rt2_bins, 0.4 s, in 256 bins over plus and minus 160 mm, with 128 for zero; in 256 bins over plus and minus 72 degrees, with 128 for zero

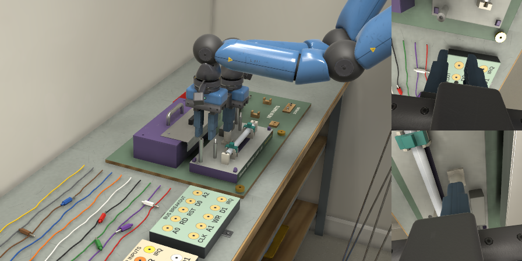R 546 -120 101, 1 0 -100, 87 -49 1, 0. L 628 36 161, 0 0 -100, -87 49 0, 26. Base. Camera 787 1435 873, -9 -89 -45, -100 8 2

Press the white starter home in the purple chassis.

0 128 128 124 128 128 128 255 128 128 128 128 128 128 186 128 128 128
